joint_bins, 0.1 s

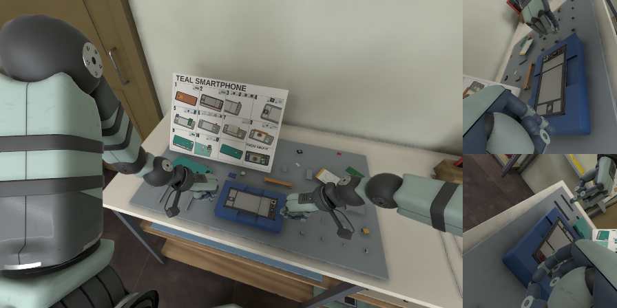R joints 109 28 49 102 19 -22 -103, 444 -37 61, 0 1 -100, -9 100 1, 0, tips 14 30 91, 16 46 93, 6 37 54, -8 36 48. L joints 139 17 -21 133 -40 8 -74, 397 206 90, 3 -5 -100, -69 72 -6, 0, tips 18 -37 67, 15 -41 105, 5 -36 62, -8 -33 56. Torso joints 760. Base. Head 22 48. Camera 128 30 641, 62 25 -74, 37 -93 0

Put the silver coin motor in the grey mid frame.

124 115 135 121 130 131 135 0 128 128 128 128 128 128 128 128 128 128 128 128 127 130 122 127 127 127 126 0 128 128 128 128 128 128 128 128 128 128 128 128 128 128 128 128 128 128
